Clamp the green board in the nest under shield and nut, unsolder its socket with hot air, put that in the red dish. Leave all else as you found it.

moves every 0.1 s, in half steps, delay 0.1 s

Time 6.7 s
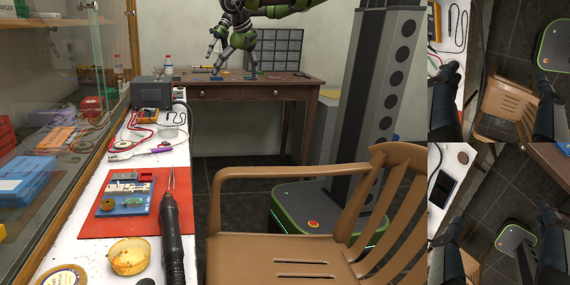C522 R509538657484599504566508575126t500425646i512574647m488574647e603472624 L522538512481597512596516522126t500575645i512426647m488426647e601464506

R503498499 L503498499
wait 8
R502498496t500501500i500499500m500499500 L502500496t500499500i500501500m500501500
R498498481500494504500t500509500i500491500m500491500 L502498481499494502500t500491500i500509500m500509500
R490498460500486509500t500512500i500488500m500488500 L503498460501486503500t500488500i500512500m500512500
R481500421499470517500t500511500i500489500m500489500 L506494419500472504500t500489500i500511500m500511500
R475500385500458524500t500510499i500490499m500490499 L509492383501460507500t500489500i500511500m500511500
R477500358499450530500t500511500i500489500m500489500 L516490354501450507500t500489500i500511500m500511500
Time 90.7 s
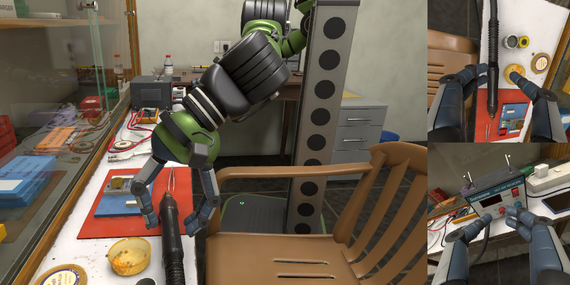C522 R484558571404526491498525597022t500480646i512519646m488519646e603497570 L488561337482596480403479486037t500527646i512474647m488474647e531497434

hold
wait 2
L501518503
L501540503
L501564503498500499500
L502574501
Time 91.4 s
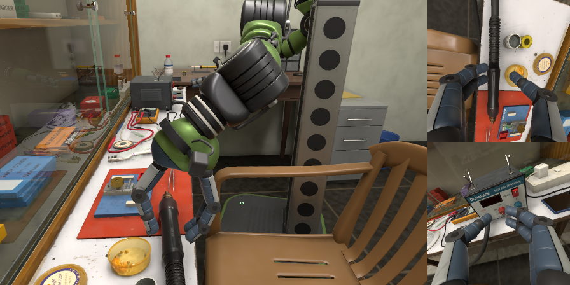C522 R484558571404526491498525597022t500480646i512519646m488519646e603497570 L488565337483596480403480486037t500527646i512474647m488474647e531497434

L501570503
L501554503
L501536503
L501524503
hold
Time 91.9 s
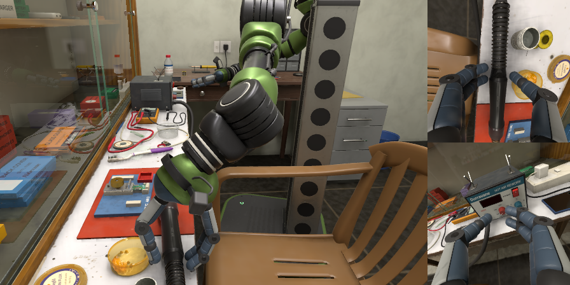C522 R484558571404526491498525597022t500480646i512519646m488519646e603497570 L488577337483596479403480486037t500527646i512474647m488474647e530495430

hold
L501504503m500498501
Lt500495500i500505500m500502501
Lt500490500m500508501
Lt500495500i500505500m500503501
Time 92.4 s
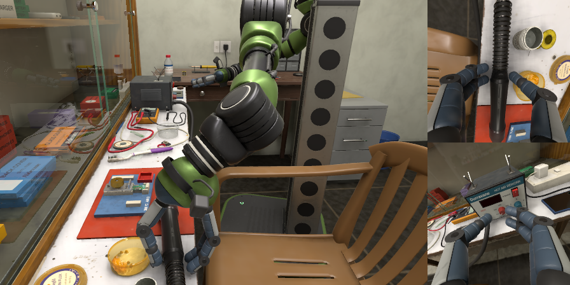C522 R484558571404526491498525597022t500480646i512519646m488519646e603497570 L489578337483596479403480486032t500525646i512476647m488477646e530494429

Lt500502500i500506500m500499501
Li500505500m500498500
Lt500490497i500504498m500504499
Lt500476491i500512495m500513496
Lt500467484i500521491m500522492
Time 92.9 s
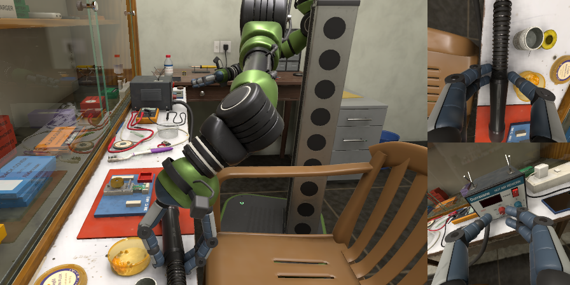C522 R484558571404526491498525597022t500480646i512519646m488519646e603497570 L489578337483596479403480486026t500523645i512481647m488479646e530494429

L499502502499500502500t500467483i500525489m500526490
Lt500469484
Lt500470485i500526489
hold
hold
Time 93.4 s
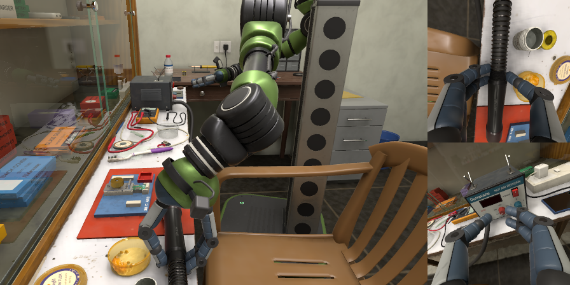C522 R484558571404526491498525597022t500480646i512519646m488519646e603497570 L489578337483596479403480486022t500519644i512480646m488479645e530494429

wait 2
L498496504
L498490504
L498472504
L501452503
L501430503
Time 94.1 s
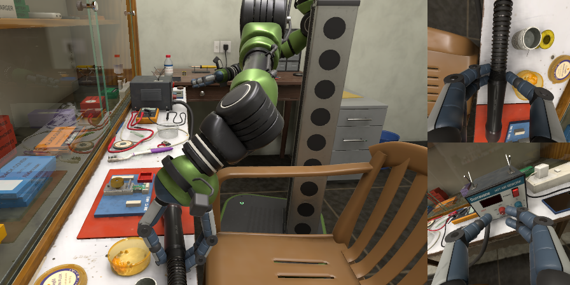C522 R484558570404526491498525597022t500480646i512519646m488519646e603497570 L488576337483596479403480486022t500519644i512480646m488479646e530495430

L501418503
L502422501t500471486m500527489
L502436501
L502460501
hold
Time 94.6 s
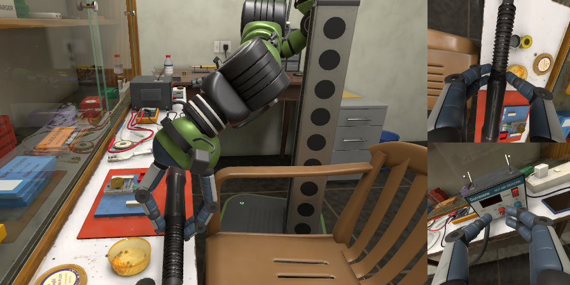C522 R484558571404526491498525597022t500480646i512519646m488519646e603497570 L488562337483596479403479486021t500518644i512481646m488479646e531497435

hold
hold
hold
hold
hold
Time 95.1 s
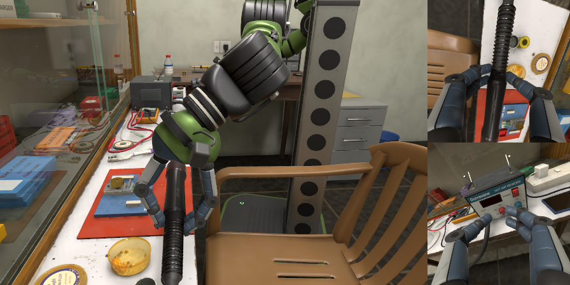C522 R484558571404526491498525597022t500480646i512519646m488519646e603497570 L488561337483596479403479486021t500518644i512481646m488479646e531498435

hold
hold
Lt500473487i500525488m500528488
hold
R499500502504500502500
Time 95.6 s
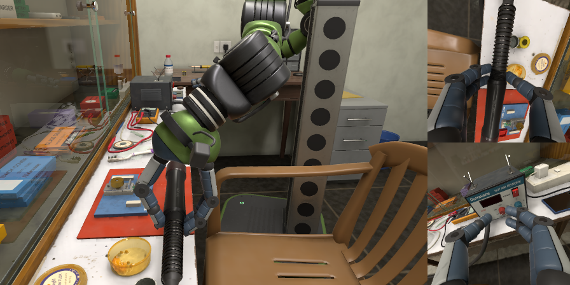C522 R484558571404526491498525597022t500480646i512519646m488519646e603497570 L488561337483596479403479486021t500518644i512482646m488479646e531498435

R495508502520496505500
R487518500541490508500
R474534499572484511500
R465542499594480515500
R459550499609478517500
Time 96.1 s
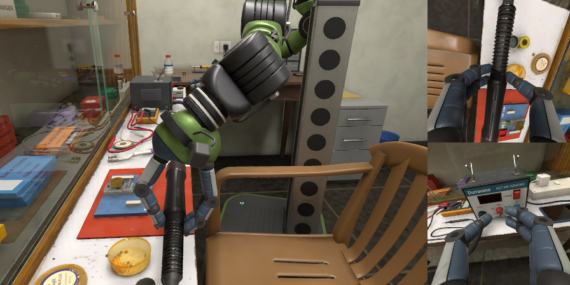C522 R481562570403524492492498600022t500480646i512519646m488519646e602498572 L488561337483596479403479486021t500518644i512482646m488479646e531498435

R458550501614476519500
R458552501617476518500
R460550501614476519500
R465542499598478516500
R471532500577484513500
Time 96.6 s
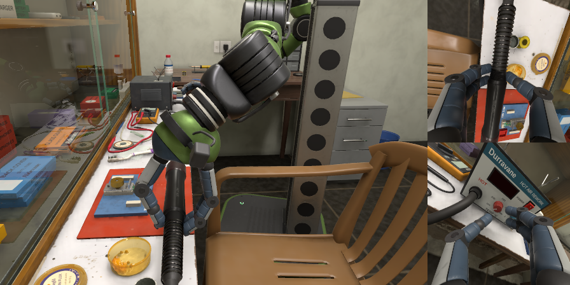C522 R473572570402516492483425564022t500480646i512519646m488519646e596501581 L488561337483596479403479486021t500518644i512482646m488479646e531498435

R482520501548490506500
R491510500525496503500
R497506503t500496501
Rt500494501
hold
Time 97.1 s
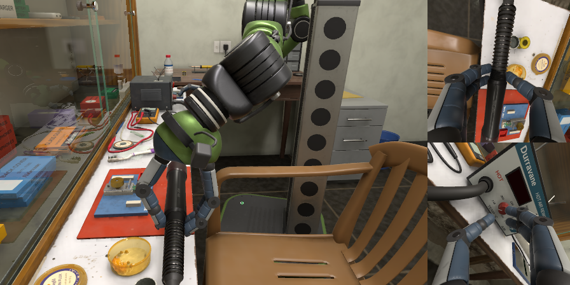C522 R470575569402514490483409539018t500484644i512519646m488519646e593503585 L489561337482596479403479486021t500518644i512482646m488479646e531497435

Rt500492502
hold
Rt500491502
Rt500490502
Rt500490502
Rt500489502
Lt500474488
R495506502
R486502498t500489503
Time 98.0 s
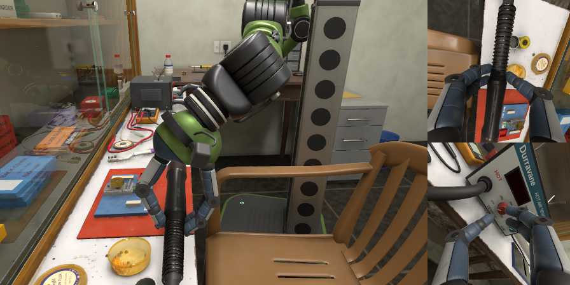C522 R470574570402515490483409539020t500482645i512519646m488519646e593503585 L489561337482596479403479486021t500518644i512482646m488479646e531498435

R477498496499502502500
R468494492t500488503
R470496493
R478500494
hold
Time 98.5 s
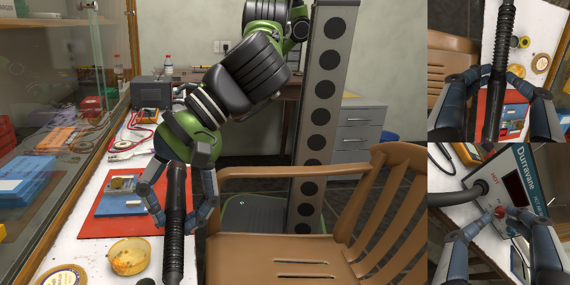C522 R467573569402515490482410539024t500477646i512519646m488519646e591503585 L489561337482596479403479486021t500518644i512482646m488480646e531497435

Rt500494500
Rt500495500
Rt500496500
Rt500503500i500496500m500496500
Rt500506499
Rt500507499i500495500m500495500
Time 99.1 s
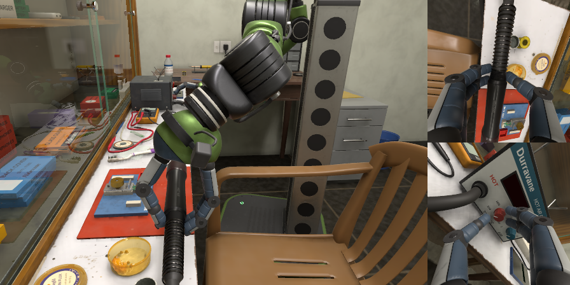C522 R466573568402516490481410538024t500477646i512519646m488518646e591503585 L489561337482596479403479486021t500518644i512482646m488480646e531497435

Rt500506500i500495500m500495500
Rt500505500i500495500m500498500 Li500526487m500528487
Rt500499500i500499500m500499500
Rt500509496i500494498m500491497
Rt500518491i500487494m500484493
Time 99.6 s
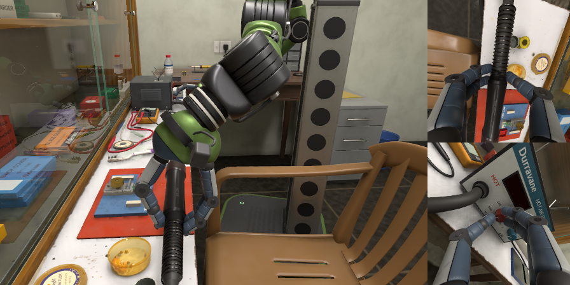C522 R465573568402515490483409539011t500486646i512513647m488515647e590503586 L489561337483596479403479486021t500518644i512482646m488480645e531498435

R497502501493502501500t500524486i500482491m500479490
R497504501472506498500t500523487
R497504501445510495500t500523487i500482491m500478490
R497502501422512493500t500518491i500482492
R495502502400514492500t500515493i500483492m500479491
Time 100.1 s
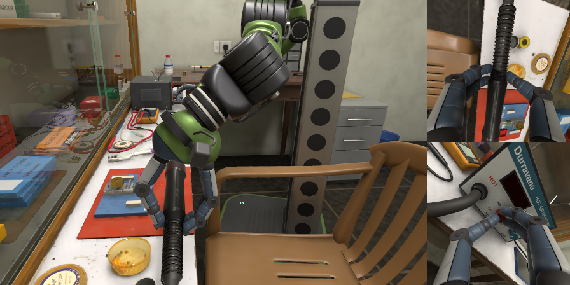C522 R466573568401514491483415549003t500493641i512511646m488515647e590504585 L489561337483596479403479486021t500519644i512482646m488480645e531498435

R495500502388516491500
R495500502377520490500t500516492i500481491m500477490
R494500504373520488500
R494500504372520488500
R493500506373518488500
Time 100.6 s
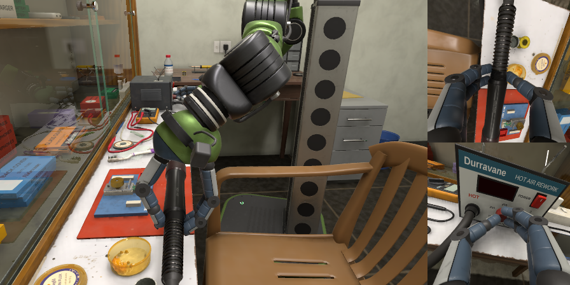C522 R466573567401514491487473596002t500495640i512513646m488516648e584505581 L489561337482596479403479486021t500519644i512482646m488480645e531497435

R493502506373518488500
R493502506382518488500
R493504506416514490500 L497498501
R494506504454508494500
R492506503482504496500t500507497i500488494m500483492
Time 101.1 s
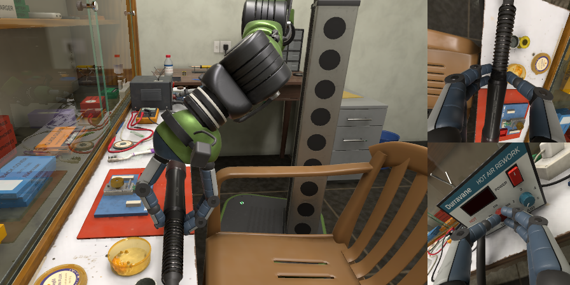C522 R466572568401513491499553585002t500495640i512512646m488516648e574507583 L489561337482596479403479486021t500519644i512482646m488480645e531497435

R493506501t500494503i500500499m500495497
Rt500486505i500507501m500504499
Rt500485505i500509501m500505500
Rt500484505i500508501m500506501
Rt500493502i500506501
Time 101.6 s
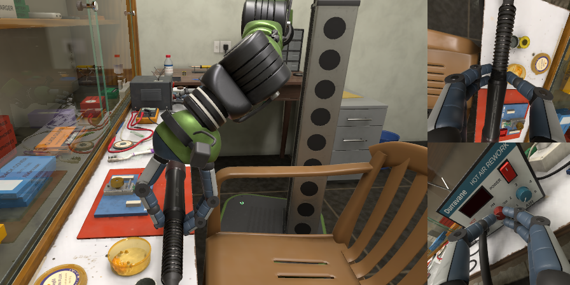C522 R465573568401514491501559581015t500484644i512517646m488517646e573507583 L489561337483596479403479486021t500519644i512482646m488480645e531497435

Rt500499500i500502500m500501500
Ri500499500
hold
Rt500501500
Lt500474489
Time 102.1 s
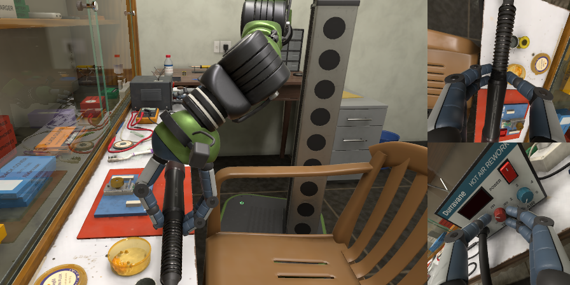C522 R465573568401514491501559581024t500479646i512520647m488519647e572507583 L488561337483596479403479486021t500519644i512482646m488480645e531498435

hold
hold
hold
R502500501540494505500
R502502501580488508500 Lt500472487i500524488
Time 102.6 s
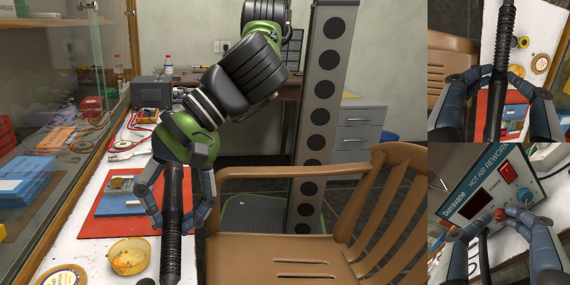C522 R465572568401514491501559581022t500480646i512520647m488519647e572507583 L488561337483596479403480486021t500520645i512483645m488481645e531497435

R502502501614484510500
R501502503625482511500
R503502503627482510500
R503502503627482510500
R503504503627482510500
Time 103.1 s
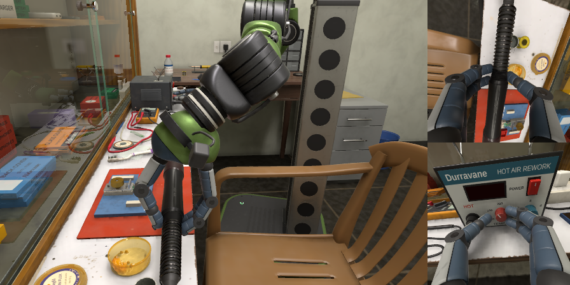C522 R465573568401514491490492599022t500480646i512520647m488519647e581506581 L488561337483596479403479486021t500520645i512483645m488481645e531497435

R503508503621484509500t500504500i500496500m500496500
R502510505589488508500t500505500i500495500m500495500
R496498505549494507500t500505500i500495500m500495500
Rt500505500i500499500m500500499
Rt500506497i500495498m500495498
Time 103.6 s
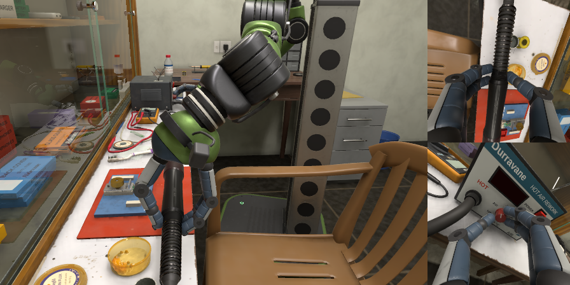C522 R465573568401514491483428567013t500485646i512516647m488515647e588504583 L488561337483596479403480486021t500520645i512483645m488481645e531498435

Rt500516492i500487495m500487495
Rt500524486i500480491m500480491
Rt500524486
R502500501492502498500i500480491m500480491
R502500501456506495500
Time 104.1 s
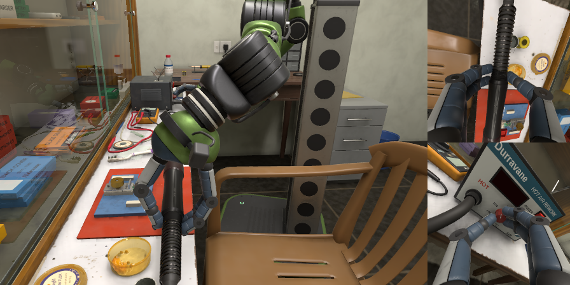C522 R465573568401514491484426565009t500488644i512514646m488514646e588504583 L488561337483596479403480486021t500520645i512483645m488481645e531497435

R503500499414512491500
R503498499378516488500t500523487
R502498501360518489500
R502496501352520487500
R501496503347522487500
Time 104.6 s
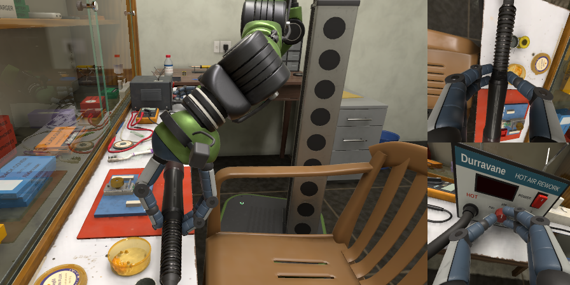C522 R465573568401514491488474596008t500489644i512515646m488514646e583505581 L488561337483596479403479486021t500520645i512483645m488481645e531497435

R503498503346522485500
R502498505350520486500
R502500505388516491500
R503502503434510494500t500518491i500483493m500482493
R503502503t500508497i500493498m500492498
